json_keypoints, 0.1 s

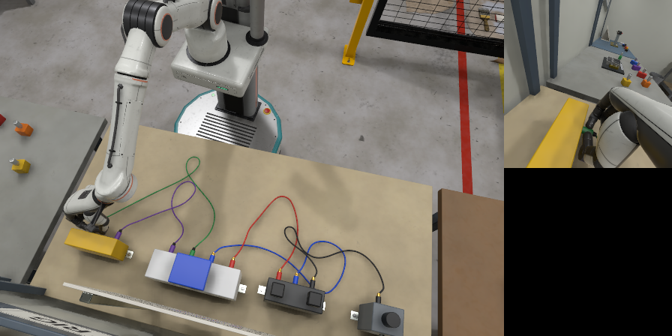R 824 -82 856, 33 2 -94, 5 -100 0, 0, tips 24 51 154, 26 79 156, 9 65 88, -15 62 79, -31 60 72. Base. Camera 892 495 1875, -40 -15 -90, -35 94 -1
{"arm": {"points": [783.9, -83.9, 969.0, 823.5, -71.6, 856.0, 824.5, -91.6, 855.9], "thumb": [23.5, 51.2, 153.9], "index": [26.0, 78.5, 156.2], "middle": [8.8, 64.7, 88.3], "ring": [-14.6, 61.9, 79.0], "little": [-31.5, 59.8, 72.1]}, "base": [0.0, 0.0, 0.000]}

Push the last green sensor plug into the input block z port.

{"arm": {"points": [787.2, -82.3, 970.1, 827.1, -69.9, 857.1, 828.1, -89.9, 857.0], "thumb": [28.2, 69.1, 144.5], "index": [29.4, 61.5, 146.7], "middle": [9.1, 64.6, 88.2], "ring": [-15.0, 62.0, 78.4], "little": [-30.9, 59.6, 71.6]}, "base": [0.2, 0.1, 0.001]}
